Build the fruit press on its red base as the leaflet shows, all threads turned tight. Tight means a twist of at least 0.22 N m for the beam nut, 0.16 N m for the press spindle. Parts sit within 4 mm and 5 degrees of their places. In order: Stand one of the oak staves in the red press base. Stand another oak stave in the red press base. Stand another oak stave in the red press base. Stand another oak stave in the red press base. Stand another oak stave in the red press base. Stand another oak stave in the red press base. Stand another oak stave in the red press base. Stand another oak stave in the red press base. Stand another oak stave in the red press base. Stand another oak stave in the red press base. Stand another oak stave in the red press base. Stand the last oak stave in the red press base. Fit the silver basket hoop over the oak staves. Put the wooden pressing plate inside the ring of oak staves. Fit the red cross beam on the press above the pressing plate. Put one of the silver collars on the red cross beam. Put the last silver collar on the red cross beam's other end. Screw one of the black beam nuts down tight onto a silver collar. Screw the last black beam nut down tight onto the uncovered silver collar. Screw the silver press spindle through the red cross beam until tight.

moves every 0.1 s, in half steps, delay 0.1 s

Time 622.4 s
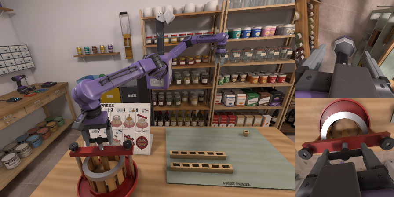C523 R445593361500600500600500500079e505529420 L658566568501600499495499400094e604515632

hold
R500500498500500500515
hold
hold
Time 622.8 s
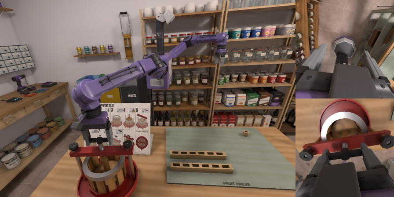C523 R446593361500600500600500498087e505529420 L658566568501600499495499400094e604515632

hold
R500500502500492500500
R500498502500452500500e504504498
R500498500500410500500
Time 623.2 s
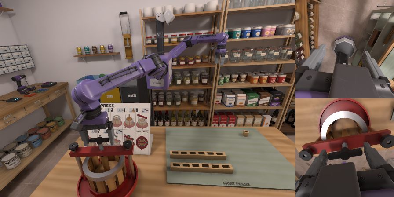C523 R445593361500600500600500499094e505529420 L658566568501600500495500400094e604515632

R500500500500380500500
R500502500500372500500
R500500500500372500500e500502498
R500498500500372500500
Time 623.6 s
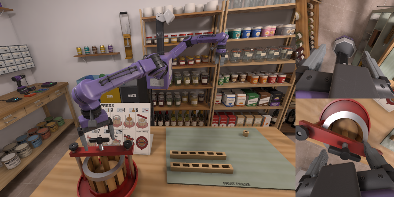C523 R445593361500600500579500561094e505529419 L658566568501600500495500400094e604515632

R500498500500372500500
R500500500500372500500
R500500500500372500500
R500500502500372500500e500500500
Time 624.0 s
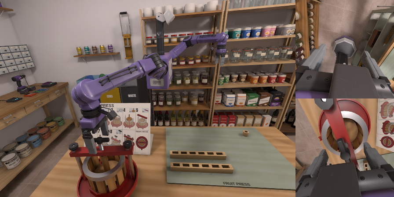C523 R445593361500600499508501600094e505529420 L658566568501600499495500400094e604515632

R500500502500370500500
R500500502502372500500
R500500500502372500500e498504500
R500500500500376500500
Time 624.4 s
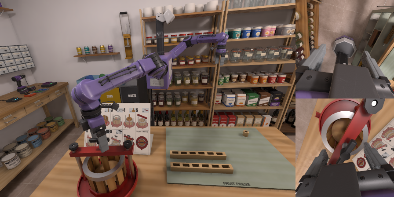C523 R446593361500600500431501572094e505529420 L658566568501600499495500400094e604515632

R500500500500394500500
R500498500500420500500
R500498500500454500500
hold
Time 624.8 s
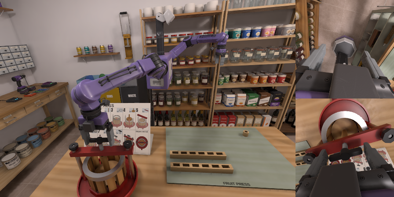C523 R446593361500600500401500511094e504529420 L658566568501600499495500400094e604515632

hold
R500500500500500500475
hold
hold
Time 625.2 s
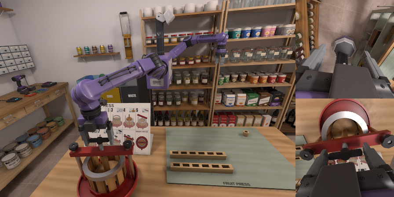C523 R446593361500600500400500502080e504529420 L658566568501600499495500400094e604515632

hold
R500500500500508500500
R500500500500546500500
R500500500500590500500
R500500500500620500500e506506498
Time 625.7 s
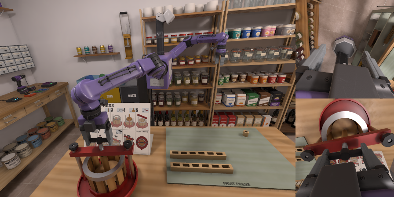C523 R446593361500600500401500511079e504529420 L658566568501600499495500400094e604515632

R500500500500628500500
R500500500500628500500
R500500500500628500500
R500500500500628500500
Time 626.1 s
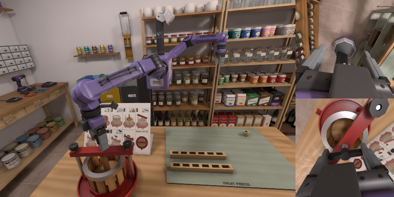C523 R445593361500600500439500579079e505529420 L658566568501600499495500400094e604515632

R502500500500628500500
R502500500500628500500e506504498
R502500500500628500500
R502500500500628500500
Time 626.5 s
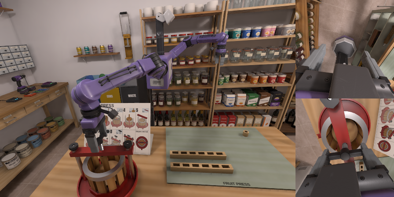C523 R445593361500600500518500598079e505529420 L658566568501600499495499400094e604515632

R502500498500628500500
R500500498500630500500
R500500498500626500500e500506498
R500500498500606500500
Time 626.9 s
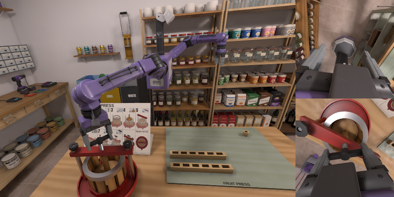C523 R445593361500600500585500553079e505529420 L658566568501600499495499400094e604515632

R500500498500580500500
R500500498500546500500
hold
hold
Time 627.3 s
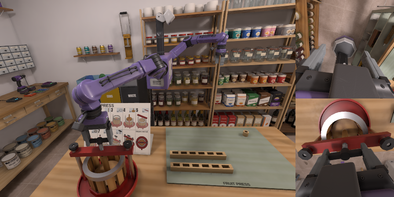C523 R445593361500600500600500499079e505530419 L658566568501600499495499400094e604515632

hold
R500500498500500500515
hold
hold
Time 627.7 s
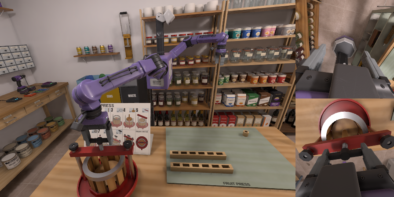C523 R446593361500600500600500497093e505530419 L658566568501600499495499400094e604515632

hold
R500500500500492500500
R500500500500452500500
R500500500500408500500
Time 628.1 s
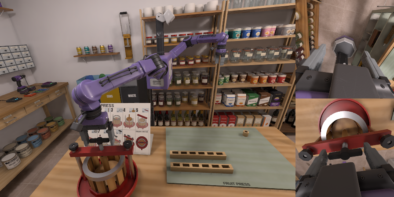C523 R445594361500600500600500499094e505530419 L658566568501600499495500400094e604515632

R500498500500380500500e502500500
R500498500500374500500
R500500502500372500500
R500500502500372500500
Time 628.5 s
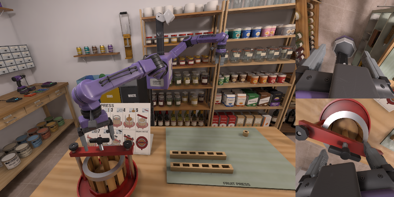C523 R445593361500600500579501561094e505530419 L658566568501600499495500400094e604515632

R500500502500372500500e500502498
R500500500500372500500
R500500500502370500500
R500500500500370500500
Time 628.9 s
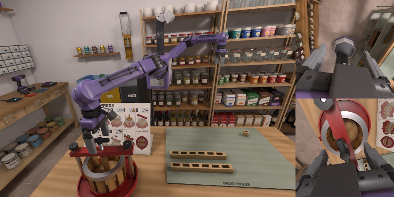C523 R445593361500600499508501600094e505530419 L658566568501600499495499400094e604515632

R500500500500372500500
R500498502500372500500e500502498
R500498502500372500500
R500500502500376500500
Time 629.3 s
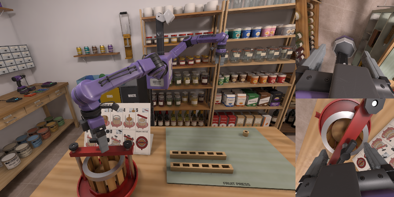C523 R446593361500600500431501572094e505529420 L658566568501600499495500400094e604515632

R500500500500394500500
R500500500500420500500
R500498500500454500500
hold
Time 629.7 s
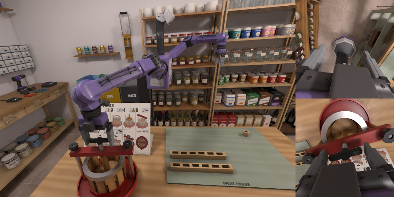C523 R445594361501600500401501511094e504529420 L658566568501600500495500400094e604515632

hold
R500500500500500502475
hold
R500500500500500500500
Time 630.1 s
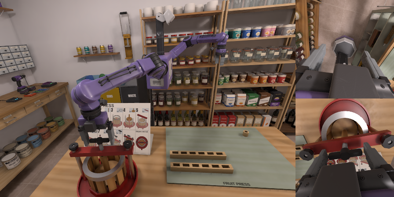C523 R446593361500600500400500502080e504529420 L658566568501600499495500400094e604515632

hold
R500500500500508500500
R500500500500546500500
R500500500500590500500e504506498
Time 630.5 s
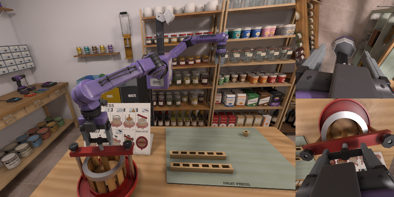C523 R446593361500600500400500506079e504529420 L658566568501600499495500400094e604515632

R500500500500620500500
R500500500500628500500
R500500500500628500500
R500500500500628500500
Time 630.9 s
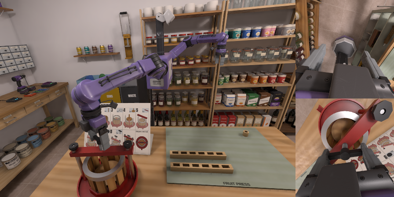C523 R445593361500600500431500572079e505529420 L658566568501600499495500400094e604515632

R500500500500628500500e504504498
R500500500500628500500
R500500500500628500500
R502500500500628500500
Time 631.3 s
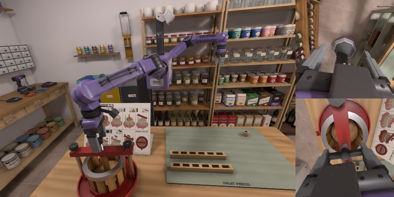C523 R445594361500600500507500600079e505530419 L658566568501600499495500400094e604515632

R500500498500630500500
R500500498500630500500e502506498
R500500498500628500500
R500500498500624500500
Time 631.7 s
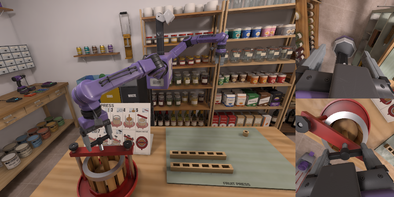C523 R445594361500600500579500561079e505530419 L658566568501600499495499400094e604515632

R500500498500606500500
R500500498500580500500
R500500498500546500500
hold
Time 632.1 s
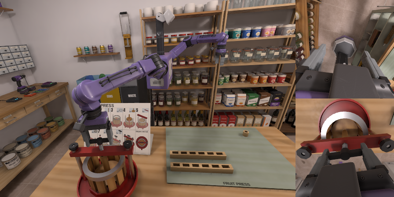C523 R445594361500600500600500502079e505530419 L658566568501600499495499400094e604515632

hold
hold
R500500498500500500515
hold
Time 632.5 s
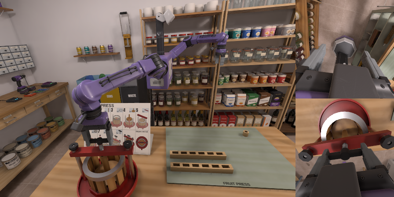C523 R446594361500600500600500498079e505530419 L658566568501600499495499400094e604515632

hold
hold
R500500502500492500500
R500500502500452500500
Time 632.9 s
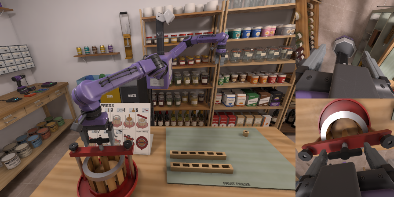C523 R446594361500600500600500498094e505530419 L658566568501600500495500400094e604515632

R500500500500408500500e502504498
R500500500500380500500
R500500500500374500500
R500500500500372500500
